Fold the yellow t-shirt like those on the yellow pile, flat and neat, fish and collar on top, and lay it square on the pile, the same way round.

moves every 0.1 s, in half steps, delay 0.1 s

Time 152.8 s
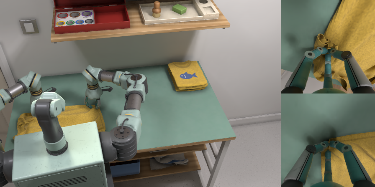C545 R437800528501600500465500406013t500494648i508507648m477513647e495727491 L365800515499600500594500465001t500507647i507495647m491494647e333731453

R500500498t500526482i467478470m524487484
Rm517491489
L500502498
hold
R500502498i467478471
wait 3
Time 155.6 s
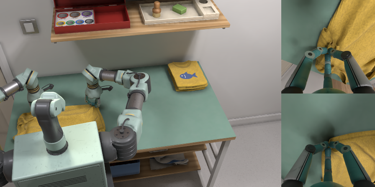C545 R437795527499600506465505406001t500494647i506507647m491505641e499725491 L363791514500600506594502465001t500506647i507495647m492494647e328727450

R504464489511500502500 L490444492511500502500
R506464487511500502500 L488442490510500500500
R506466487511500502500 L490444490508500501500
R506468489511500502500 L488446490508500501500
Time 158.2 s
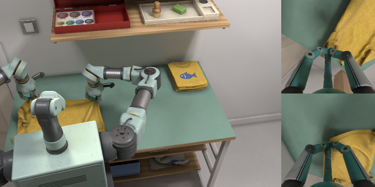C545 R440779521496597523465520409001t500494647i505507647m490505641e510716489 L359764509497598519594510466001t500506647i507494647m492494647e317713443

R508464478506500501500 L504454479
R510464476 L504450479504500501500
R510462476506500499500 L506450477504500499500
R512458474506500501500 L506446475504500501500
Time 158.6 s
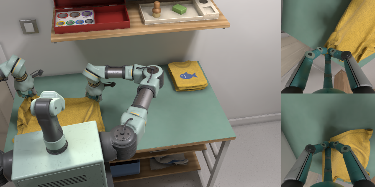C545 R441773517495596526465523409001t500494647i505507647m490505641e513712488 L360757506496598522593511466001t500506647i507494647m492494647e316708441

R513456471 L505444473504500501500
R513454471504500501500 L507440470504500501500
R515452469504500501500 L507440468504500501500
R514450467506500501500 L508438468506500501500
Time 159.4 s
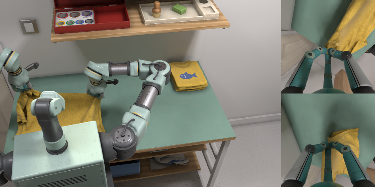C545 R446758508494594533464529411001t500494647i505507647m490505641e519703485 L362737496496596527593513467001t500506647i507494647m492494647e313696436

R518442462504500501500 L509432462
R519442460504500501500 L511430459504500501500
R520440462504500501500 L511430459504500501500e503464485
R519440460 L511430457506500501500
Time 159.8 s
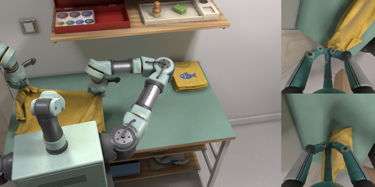C545 R449748501494593535464531412001t500494647i505507647m490505641e522697483 L364726490495595530593515467001t500506647i507494647m492494647e312689433

R519440460504500499500 L511432457
R521438458 L512430455504500501500
R521438458504500499500 L514432455504500501500
R523438457 L516432452506500501500
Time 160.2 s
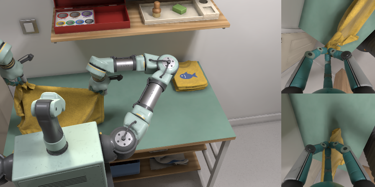C545 R452738495494593537464533413001t500494647i504507647m490505641e525691480 L366714483495594533593517468001t500506647i507494647m492494647e312682429

R523438457502500502500 L516432452
R523438457502500502500 L516432452504500501500
R522438455 L518434452504500501500
R523440457502500500500 L518436452
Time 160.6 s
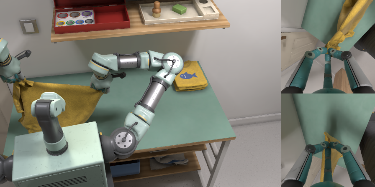C545 R456727488493592539464534413001t500494647i504507647m490505641e528685475 L368703475494593536593518468001t500506647i507494647m492494647e314674425

R523440457504500499500 L518440452504500501500
R523442457 L516440454
R521444460 L516442454504500501500e513468483
R519446460 L516444454
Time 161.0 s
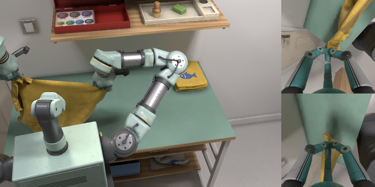C545 R460717481493591541464536414001t500494647i504507647m490505641e531679471 L371692468494592538593519469001t500506647i507494647m492494647e316667421

R520448462 L517448456504500499500
R518450464502500500500 L515450461
R518454466 L513452461502500500500
R517456469 L512456463502500502500
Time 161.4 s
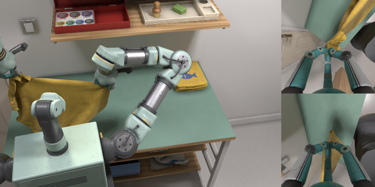C545 R464709475493591541464536414001t500494647i504507647m490505641e533674466 L374684461494592540593519469001t500506647i507494647m492494647e318661418

R517460471 L512460465
R515464473 L511464470502500502500
R512468476 L510468474502500500500
R511472480 L508474476
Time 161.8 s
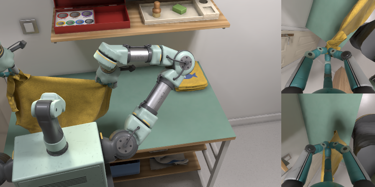C545 R466703470493591542464537414001t500494647i504507647m490505641e535670462 L376678456493591541593520469001t500506647i507494647m492494647e321656414

R506480487 L505482483502500500500
R503490491
hold
Rm518491488
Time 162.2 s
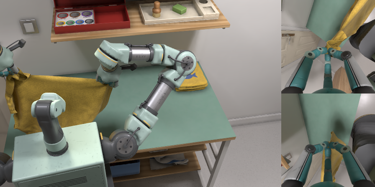C545 R468700468493591542464537414001t500494647i504507647m490505641e536668460 L377675453494591542593521469001t500506647i507494647m492494647e322653412

hold
hold
hold
hold
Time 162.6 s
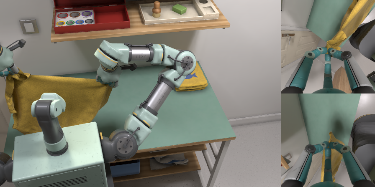C545 R467700468493591542464537414001t500494647i504507647m490505641e535668460 L377675453494591542593521469001t500506647i507494647m492494647e322653412

hold
hold
hold
hold
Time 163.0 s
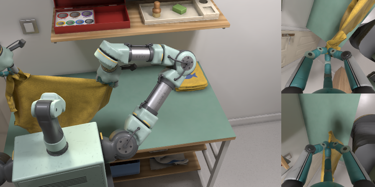C545 R467700468493591542464537414001t500494647i504507647m490505641e535668460 L377675453494591542593521469001t500506647i507494647m492494647e322653412

hold
hold
hold
hold
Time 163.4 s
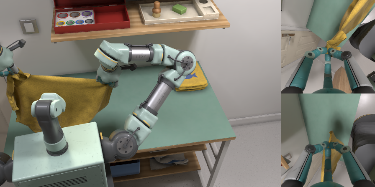C545 R467700468493591542464537414001t500494647i504507647m490505641e535668460 L377675453494591542593521469001t500506647i507494647m492494647e322653412

hold
hold
hold
hold
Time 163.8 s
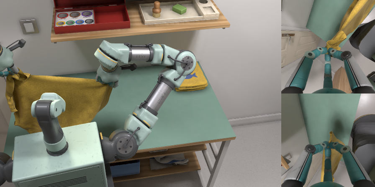C545 R467700468493591542464537414001t500494647i503507647m490505641e535668460 L377675453494591542593521469001t500506647i507494647m492494647e322653412

hold
hold
hold
hold
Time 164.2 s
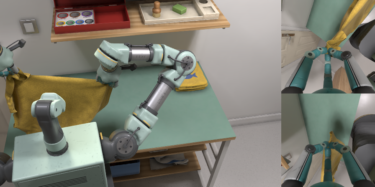C545 R467700468493591542464537414001t500494647i503507647m490505641e535668460 L377675453494591542593521469001t500506647i507494647m492494647e322653412

hold
hold
hold
hold
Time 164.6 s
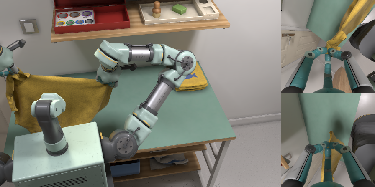C545 R467700468493591542464537414001t500494647i503507647m490505641e535668460 L377675453494591542593521469001t500506647i507494647m492494647e322653412

hold
hold
hold
hold
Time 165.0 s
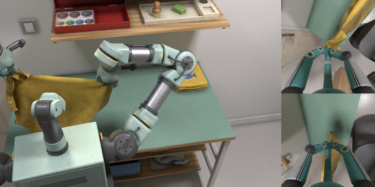C545 R467700468493591542464537414001t500494647i503507647m490505641e535668460 L377675453494591542593521469001t500506647i507494647m492494647e322653412

hold
hold
hold
Rm518491488
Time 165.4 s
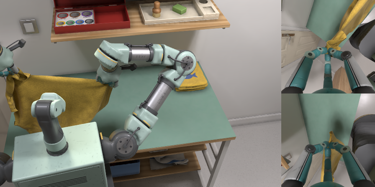C545 R467700468493591542464537414001t500494647i503507647m490505641e535668460 L377675453494591542593521469001t500506647i507494647m492494647e322653412

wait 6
Rt500527481
hold
hold
hold
R501502494498502500500 L501502494498500500500
R500508490494502499500 L500508490496500501500
R501514484489500498500 L501516486492500499500
R501518484487500498500 L501520484492500499500
R501520482486500499500 L501522482489498498500
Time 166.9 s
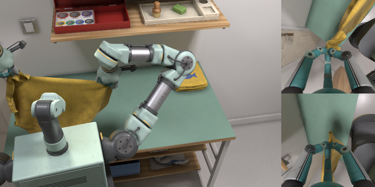C545 R468701467494592539464534413001t500494647i503507647m490504641e535669461 L378676452494592540593520469001t500506647i507494647m492494647e322654413

R501522482485500497500 L501524482489498498500
R501526482485500497500 L501528484489500498500
R501528484485500497500e498514513 L501532486489500498500
R500532488483500497500e501518514 L500534490490500500500
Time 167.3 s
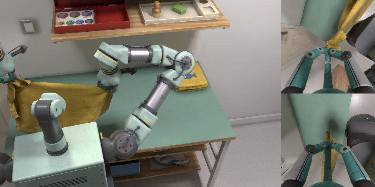C545 R468705464495595531464527411001t500494647i503507647m490504641e535671463 L378681450495594534593517468001t500506647i507494647m492494647e321656414

R500532490483500497500 L501534492490500500500
R500534490486502499500 L501536492492500499500
R501536492489500498500 L501540494491500497500
R499538494492500499500 L499542494
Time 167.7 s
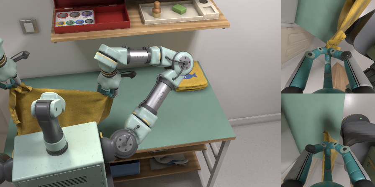C545 R468711462497597523465520409001t500494647i503507647m489504641e534674465 L378686448495596529593515467001t500506647i507494647m492494647e319659418

R499540496494500499500 L500542498e491536528
R498542500 L498544502
R499544506 L498546511
R497544517502500500500 L496546521502500502500
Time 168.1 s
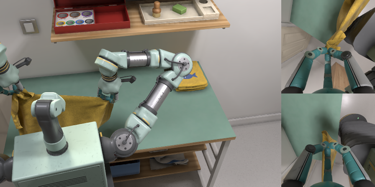C545 R468719461497598518464515408001t500494647i503507647m489504641e535678468 L378695448496596526593513467001t500506647i507494647m492494647e318665422

R497546527 L493546532
R494544534504500501500 L491546542504500501500
R493542538504500501500 L490548546506500501500
R493540540506500501500 L490546548508500501500
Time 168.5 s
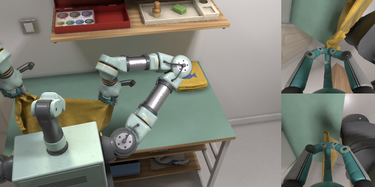C545 R467727466497598518464516408001t500494647i503507647m489504641e535684470 L377703453495596527593514467001t500506647i507494647m492494647e316671426

R493536542 L490546548508500501500
R493532542506500501500 L490544548506500501500
R493528542506500501500 L492542546506500501500
R493526542509500503500 L492540548508500501500
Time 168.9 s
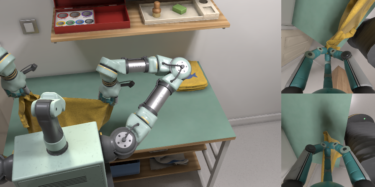C545 R466734474497598521464518408001t500494647i503507647m489504641e536688472 L376712462495595531593516468001t500506647i507494647m492494647e314677428

R494526544511500502500 L492538548508500501500
R494524546513500502500 L490538548509500503500
R492524546513500502500 L490536548509500503500e497538517
R492522546514500501500 L491534550511500502500
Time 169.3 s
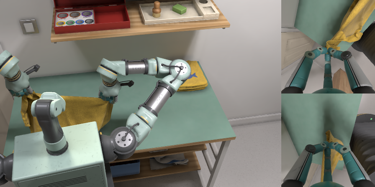C545 R465738481496597525464522409001t500494647i503507647m489504641e536692473 L374718470494594534593517468001t500506647i507494647m492494647e314682431

R492520548514500501500 L491534550511500502500
R494516548514500501500i470477471 L491530550511500502500
R494514548515500503500 L490530548511500502500
R494512546515500503500 L492526546510500500500
